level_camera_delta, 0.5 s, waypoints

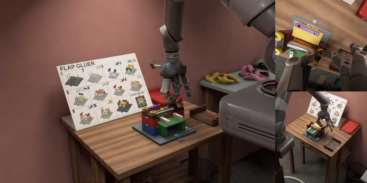R 130 426 1164, 0 100 0, 59 0 81, 18, tips 0 -22 175, 30 99 175, 0 20 177, -30 99 175. Base. Camera 547, -1 32 95, 100 4 0

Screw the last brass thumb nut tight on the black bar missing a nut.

R499500501500633499485t500515494i500500500m500479492r500500500 B500500500
